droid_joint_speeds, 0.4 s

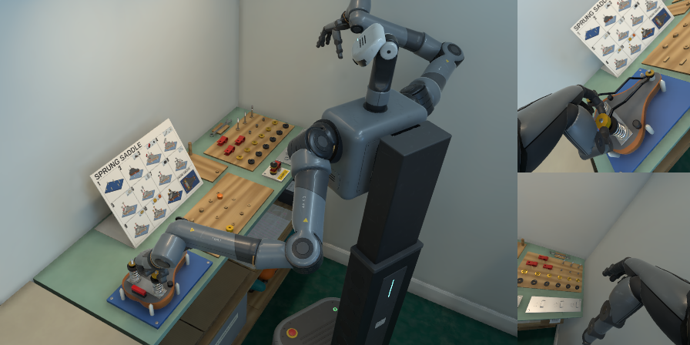R joints 61 87 -32 123 80 -85 53, 550 -254 500, 0 0 -100, 100 0 0, 96, tips 17 -13 122, 29 106 123, 6 107 125, -18 107 121. L joints -53 35 47 108 76 -55 -28, 169 662 131, -1 -1 -100, -96 -27 1, 9, tips 17 -29 107, 26 -66 108, 6 -44 66, -13 -41 59. Torso joints 758. Base. Camera -789 953 1287, 65 -44 -62, -54 -84 3

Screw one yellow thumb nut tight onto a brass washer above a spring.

[-0.01, 0.01, 0.01, 0.00, 0.00, 0.01, 0.00, 0.00, 0.000, 0.000, 0.000, 0.000, 0.000, 0.000, 0.000, 0.000, 0.000, 0.000, 0.000, 0.000, 0.35, 0.52, 0.03, -0.80, 0.84, -1.03, -1.90, 1.00, 0.000, 0.002, 0.002, 0.001, -0.003, 0.002, 0.000, -0.003, -0.006, 0.000, -0.002, -0.003, 0.001, 0.000, 0.000, 0.000]
